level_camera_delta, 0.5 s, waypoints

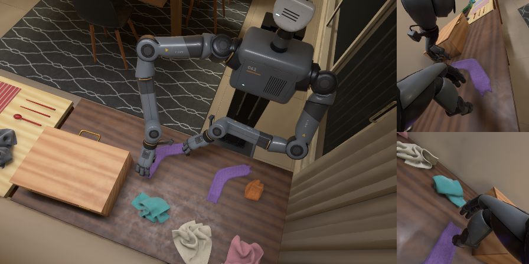R -150 1184 396, -2 100 -2, -37 -3 -93, 54, tips 17 12 123, 27 82 125, 6 83 124, -16 82 121. L 64 1183 509, -2 100 -1, 96 2 29, 52, tips 16 -13 123, 27 -81 125, 6 -81 124, -16 -81 121. Base. Camera 2074, 7 89 45, 100 -8 0

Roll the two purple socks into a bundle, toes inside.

R478544496500504500499t500500500i500501500m500500500r500500500 L445543529499509501501t500500500i500500500m500500500r500500500
